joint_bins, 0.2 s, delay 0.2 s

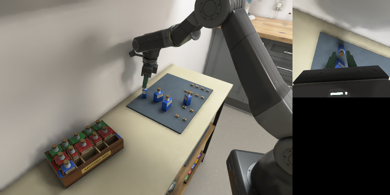R joints 38 57 59 5 59 -40, 549 -438 99, 12 0 -99, 0 -100 0, 30. Torso joints 470. Base. Camera 432 375 638, 10 -79 -61, -99 -16 4

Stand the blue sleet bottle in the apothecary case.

128 129 128 128 127 128 71 128 128 128 128
